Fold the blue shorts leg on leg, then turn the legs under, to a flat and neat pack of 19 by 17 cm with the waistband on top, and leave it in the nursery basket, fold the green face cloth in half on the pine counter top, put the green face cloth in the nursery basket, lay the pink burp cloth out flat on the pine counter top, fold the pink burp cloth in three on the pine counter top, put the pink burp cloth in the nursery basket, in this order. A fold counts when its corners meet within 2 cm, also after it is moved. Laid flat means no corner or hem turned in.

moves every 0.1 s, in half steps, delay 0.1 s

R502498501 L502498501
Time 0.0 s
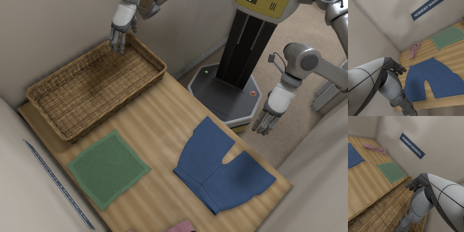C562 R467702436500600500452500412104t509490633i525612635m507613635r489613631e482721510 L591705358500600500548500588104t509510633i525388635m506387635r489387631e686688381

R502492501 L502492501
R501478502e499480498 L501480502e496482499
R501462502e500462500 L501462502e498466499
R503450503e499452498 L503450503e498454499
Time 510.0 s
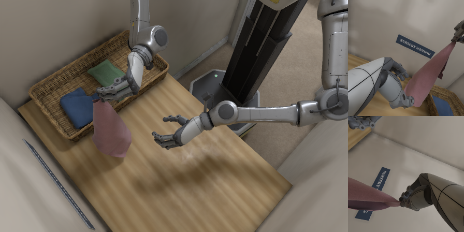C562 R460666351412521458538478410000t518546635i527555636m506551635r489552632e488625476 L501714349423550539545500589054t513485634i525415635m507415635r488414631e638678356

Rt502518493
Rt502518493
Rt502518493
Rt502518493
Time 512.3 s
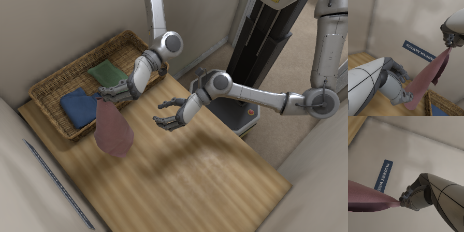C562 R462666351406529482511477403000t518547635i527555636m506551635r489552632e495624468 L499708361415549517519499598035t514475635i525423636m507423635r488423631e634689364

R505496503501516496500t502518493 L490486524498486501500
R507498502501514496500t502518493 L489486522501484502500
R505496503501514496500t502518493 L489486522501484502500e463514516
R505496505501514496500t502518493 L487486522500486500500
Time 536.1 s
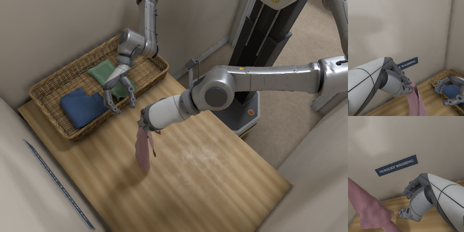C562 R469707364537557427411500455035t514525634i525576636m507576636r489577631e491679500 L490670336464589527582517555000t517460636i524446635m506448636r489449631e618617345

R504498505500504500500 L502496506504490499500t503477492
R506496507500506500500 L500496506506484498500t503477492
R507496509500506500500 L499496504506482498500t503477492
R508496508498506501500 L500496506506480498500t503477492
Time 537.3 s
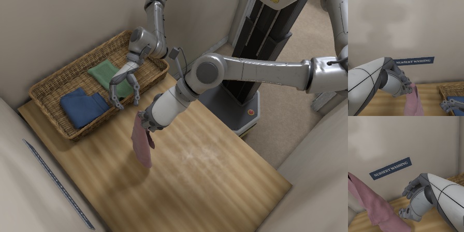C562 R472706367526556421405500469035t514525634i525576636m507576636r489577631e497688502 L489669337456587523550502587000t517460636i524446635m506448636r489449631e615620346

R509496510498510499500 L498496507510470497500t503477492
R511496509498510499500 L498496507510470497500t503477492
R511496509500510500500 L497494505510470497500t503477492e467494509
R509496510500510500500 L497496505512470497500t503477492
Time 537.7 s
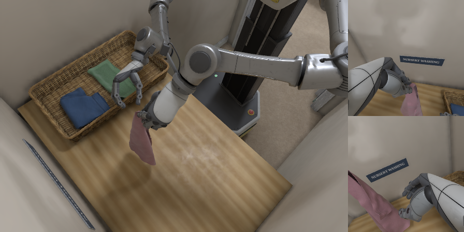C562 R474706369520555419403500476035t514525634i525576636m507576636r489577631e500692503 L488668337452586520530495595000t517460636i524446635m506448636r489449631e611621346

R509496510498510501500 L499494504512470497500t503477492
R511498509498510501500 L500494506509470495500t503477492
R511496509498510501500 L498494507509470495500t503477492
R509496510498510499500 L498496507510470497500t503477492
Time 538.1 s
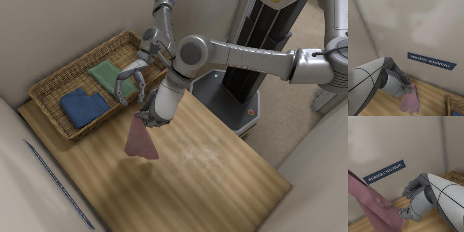C562 R475706370514555418401500483035t514525634i525576636m507576636r489577631e504695502 L488667337450585516508487599000t517460636i524446635m506448636r489449631e606619348

R509496510498510499500 L498496507510470497500t503477492
R509496510498510501500 L497494505510472497500t503477492
R509496510500508500500 L497494505510474497500t503477492
R508496508500508500500 L499496504510474497500t503477492e464496514
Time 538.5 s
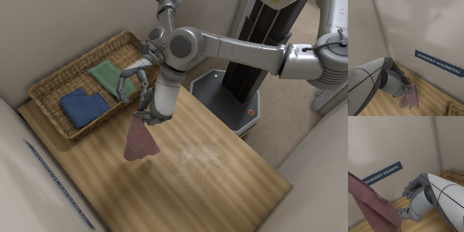C562 R477705371508554416400500491035t514525634i525576636m507576636r489577631e507698502 L487667337449585512487479597000t517460636i524446635m506448636r489449631e600619350

R508496508498508501500 L498496507507474496500t503477492
R508496508498508501500 L499494504507476496500t503477492
R507498509500508500500 L500496506508478498500t503477492
R507496509499508498500e502506493 L499494504508480498500t503477492
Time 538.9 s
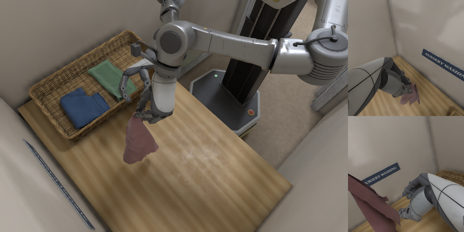C562 R478705373503554416400500497035t514525634i525576636m507576636r489577631e510700502 L486666338449586508469473591000t517460636i524446635m506448636r489449631e594618352

R508498506498506499500 L499496504506482498500t503477492e471500514
R506498507498504501500 L497496505506482498500t503477492
R506496507500504500500 L499494504504484499500t503477492
R504496505500504500500 Lt503477492
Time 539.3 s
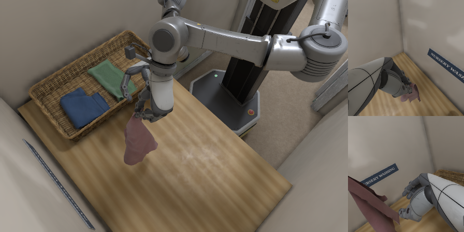C562 R479705374500553415400500501035t514525634i525576636m507576636r489577631e511701501 L486666338449586505457469585000t517460636i524446635m506448636r489449631e590618354

Lt503477492
L501498504499500498500t503477492
Lt503477492
L501498504500500500500t503477492
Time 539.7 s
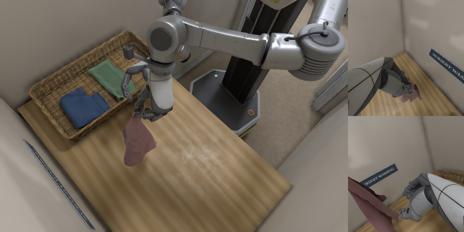C562 R479704374498553415400501502035t514525634i525576636m507576636r489577631e512702501 L486666338449586504454469584000t517460636i524446635m506448636r489449631e589617355

R501498504 Lt503477492
Lt503477492
Lt503477492
L502496501t503477492
Lt503477492
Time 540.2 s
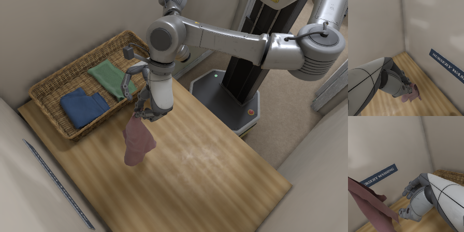C562 R479704374498553415400501502035t514525634i525576636m507576636r489577631e512702501 L486666338449586504454469583000t517460636i524446635m506448636r489449631e589617355

Lt503477492
Lt503477492
Lt503477492
Lt503477492
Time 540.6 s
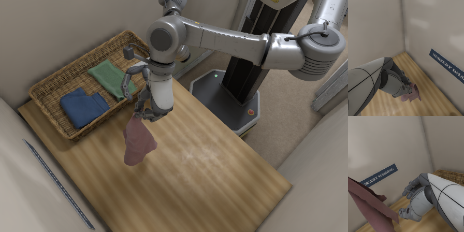C562 R479705374498553415400501502035t514525634i525576636m507576636r489577631e512702501 L486666337449586504454469583000t517460636i524446635m506448636r489449631e589617355

Lt503477492
Lt503477492
R498500501t501503500i500496500m500496500r500497500 Lt503477492
R493500496498498501500i500497500m500499500r500496500 Lt503477492
R490500493498494501500t501509498i500495499m500497499 Lt503477492
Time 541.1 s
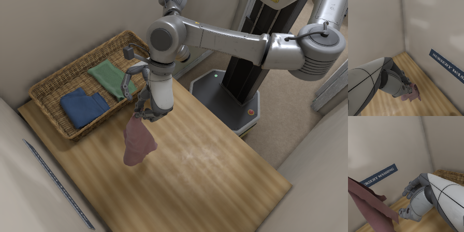C562 R479705374498553415400501502034t514526634i525575636m507576636r489576631e512702501 L486666337449586504454469583000t517460636i524446635m506448636r489449631e589617355

R487500489498494501500t500502500i500498500m500498500 Lt503477492
R484500488496494499500t500503500i500497500m500498500 Lt503477492
R484502486496494499500t499497501i500501500 Lt503477492
R484502486496494499500t500498500i500501500 Lt503477492
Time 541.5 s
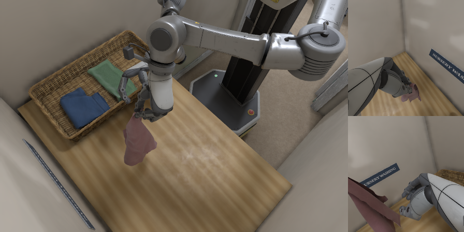C562 R476705370502551414400501498025t515531634i525571635m507572635r489573631e511700500 L486666337449586504454469583000t517460636i524446635m506448636r489449631e589617355

R485500483496494501500 Lt503477492
R484502481496494501500 Lt503477492
R484502481496496501500e491482482 Lt503477492
R486502481496496499500 Lt503477492
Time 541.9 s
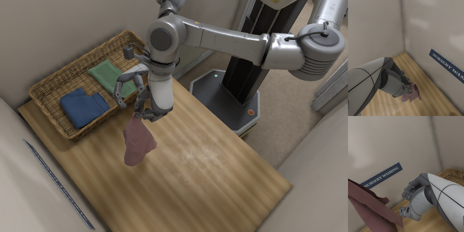C562 R473706366506549413400500493027t515529634i525572635m507572635r489573631e510698497 L486666337449586504454469583000t517460636i524446635m506448636r489449631e589617355

R486502479498496499500 Lt503477492
R488502478498496501500 Lt503477492
R490502478 Lt503477492
R492502477 Lt503477492
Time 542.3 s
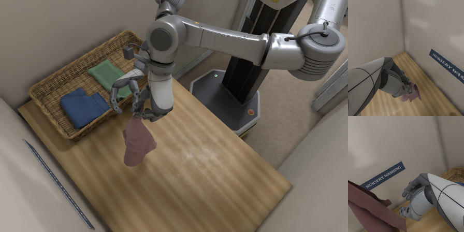C562 R470707361509547412400500490027t515529634i525572635m507572635r489573631e509695493 L486666337449586504454469583000t517460636i524446635m506448636r489449631e589617355

R492500477 Lt503477492
R496502476 Lt503477492
R501502475 L501498504t503477492
R503500472 Lt503477492
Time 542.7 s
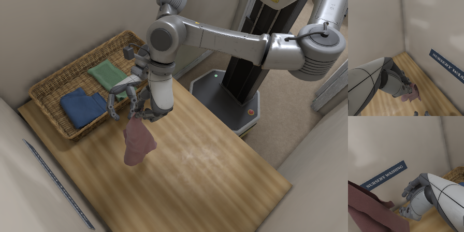C562 R468708355509547412401500490027t515529634i525572635m507572635r489573631e511692487 L486666337449586504454469583000t517460636i524446635m506448636r489449631e589617355

R503500474 Lt503477492
R502498477 Lt503477492
R502496477 Lt503477492
R502496479 Lt503477492
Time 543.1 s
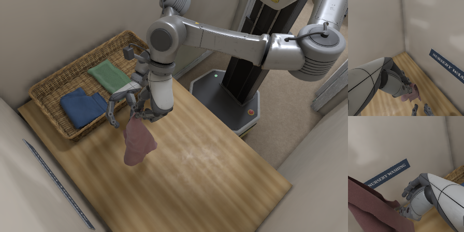C562 R468709349509547412401500490027t515529634i525572635m507572635r489573631e514689480 L486666337449586504454469583000t517460636i524446635m506448636r489449631e589617355

R504496478 Lt503477492
R505498482e509474466 Lt503477492
R504496484e505472472 Lt503477492
R503496487e503474474 Lt503477492
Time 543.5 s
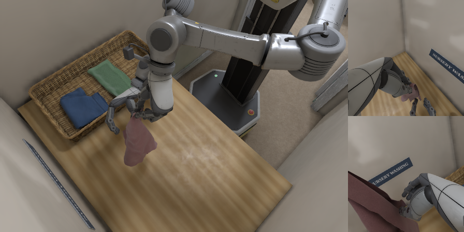C562 R469709343509547412401500490027t515529634i525572635m507572635r489573631e517685474 L486666337449586504454469583000t517460636i524446635m506448636r489449631e589617355

R503496489e505476474 Lt503477492
R504496493e506478478 Lt503477492
Lt503477492
R501496504 Lt503477492
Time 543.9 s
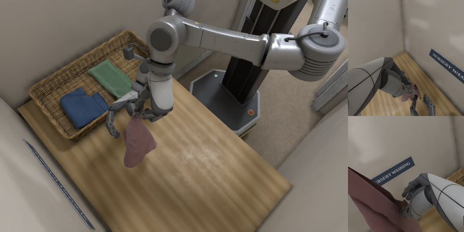C562 R469709340509547412401500490027t515529634i525572635m507572635r489573631e517681471 L486666337449586504454469583000t517460636i524446635m506448636r489449631e589617355

Lt503477492
Lt503477492
Lt503477492
Lt503477492
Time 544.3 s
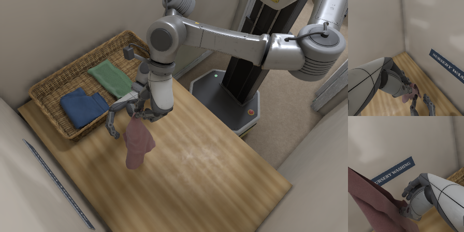C562 R469709339509547412401500490027t515529634i525572635m507572635r489573631e517681470 L486666337449586504454469583000t517460636i524446635m506448636r489449631e589617355

Lt503477492
R500496506 Lt503477492
Lt503477492
Lt503477492
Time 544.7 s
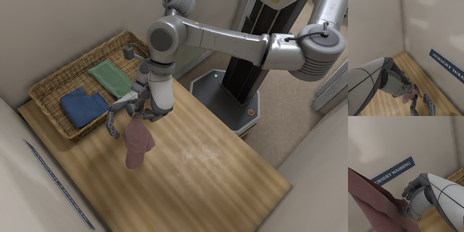C562 R469709339509547412401500490027t515529634i525572635m507572635r489573631e517681470 L486666337449586504454469583000t517460636i524446635m506448636r489449631e589617355

Lt503477492
Lt503477492
Lt503477492
Lt503477492
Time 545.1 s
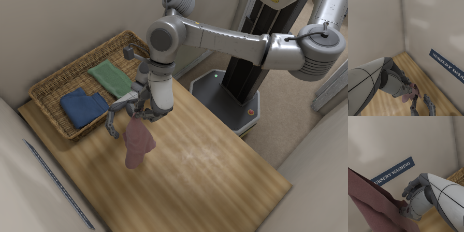C562 R469709340509547412400500490027t515529634i525572635m507572635r489573631e517681470 L486666337449586504454469583000t517460636i524446635m506448636r489449631e589617355

Lt503477492
Lt503477492
Lt503477492
Lt503477492
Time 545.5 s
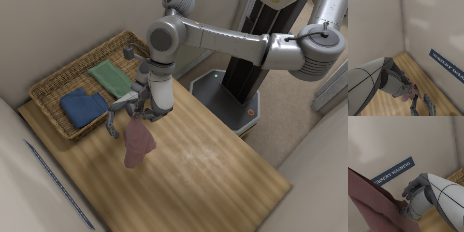C562 R469709340509547412400500490027t515529634i525572635m507572635r489573631e517681470 L486666337449586504454469583000t517460636i524446635m506448636r489449631e589617355

Lt503477492
Ri500498500m500499500r500498500 Lt503477492
R502496501t501504500i500495500m500495500r500495500 Lt503477492
R504498499i500495500r500495500 Lt503477492
R503498497i500495500m500495500r500495500e503482482 Lt503477492
R503498495t500503501i500495500m500495500r500495500e503478481 Lt503477492
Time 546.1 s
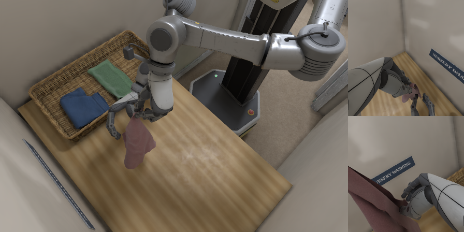C562 R469709339509547412400500490019t516532634i525567636m507568635r489568631e517680469 L486666337449586504454469583000t517460636i524446635m506448636r489449631e589617355

R501498496i500494500m500495500r500495500e506478478 Lt503477492
R503498497t501504500i500494500m500495500r500495500e509480479 Lt503477492
Rt501506500i500494500m500495500r500495500 Lt503477492
Rt501506500i500494500m500495500r500494500 Lt503477492
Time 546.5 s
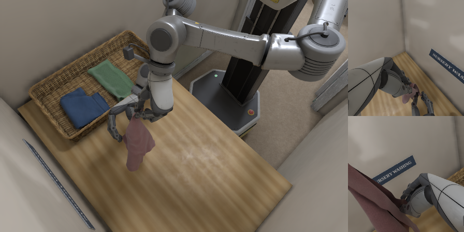C562 R469710337509547412400500490009t516536634i525560636m507562635r489562632e517677467 L486666337449586504454469583000t517460636i524446635m506448636r489449631e589617355

R502496506t501505500i500494500m500495500r500494500 Lt503477492
Rt501505500i500494499m500495500r500494500 Lt503477492
Rt501505500i500495499m500494500r500494500 Lt503477492
R504496505t501506500m500495500 Lt503477492
